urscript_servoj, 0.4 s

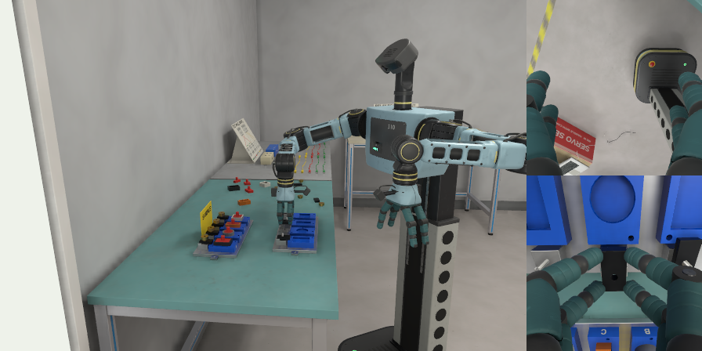R joints 72 34 -85 96 74 -86 2, 472 -112 73, 0 0 -100, 51 86 0, 18, tips 19 -17 130, 19 17 130, -19 17 131, -19 -17 130. L joints 102 92 -97 119 -88 94 -63, 373 400 199, 0 0 -100, 0 -100 0, 112, tips 19 66 131, 19 -66 131, -19 -66 131, -19 66 131. Torso joints 768. Base. Camera 1077 1201 621, -36 -90 -25, -93 37 -3
servoj([1.2542, 0.5979, -1.4875, 1.6775, 1.2940, -1.5005, 0.0434]) # right
rq_move(215) # right
set_thumb([0.019, -0.017, 0.130]) # right
set_index([0.019, 0.017, 0.130]) # right
set_middle([-0.019, 0.017, 0.131]) # right
set_ring([-0.019, -0.017, 0.130]) # right
servoj([1.7789, 1.6121, -1.6959, 2.0806, -1.5382, 1.6471, -1.0992]) # left
rq_move(0) # left
set_thumb([0.019, 0.066, 0.131]) # left
set_index([0.019, -0.066, 0.131]) # left
set_middle([-0.019, -0.066, 0.131]) # left
set_ring([-0.019, 0.066, 0.131]) # left
set_torso([0.768])
set_base([0.000, 0.000, 0.0000])

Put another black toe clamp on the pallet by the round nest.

servoj([1.2401, 0.5978, -1.5047, 1.6688, 1.2761, -1.4679, 0.0413]) # right
rq_move(248) # right
set_thumb([0.019, -0.002, 0.123]) # right
set_index([0.019, -0.009, 0.117]) # right
set_middle([-0.019, -0.009, 0.117]) # right
set_ring([-0.019, 0.009, 0.117]) # right
set_base([0.000, 0.000, -0.0003])
